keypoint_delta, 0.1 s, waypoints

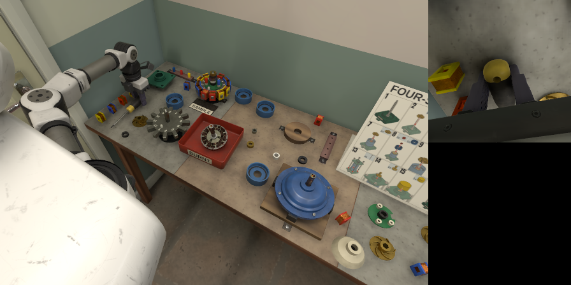R -320 686 793, -1 100 -2, 85 0 -53, 31. Base. Camera 1499, 0 77 63, 100 1 0

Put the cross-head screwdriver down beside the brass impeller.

R501501500487499507509499493 B500500500
